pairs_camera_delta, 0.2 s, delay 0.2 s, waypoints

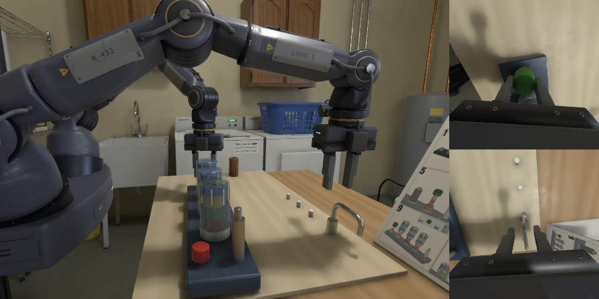R 237 69 492, -1 97 24, 98 -3 18, 36. L -61 72 714, 0 99 17, 99 2 -11, 40. Base. Camera 280, 0 -99 -17

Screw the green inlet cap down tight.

R: position x=+0 y=+0 z=+1 | L: position x=-1 y=+1 z=+1 rotation rx=+0.3 ry=+54.1 rz=+9.2 grip=-9 | base forward=+0 left=+0 turn_left=+0.0
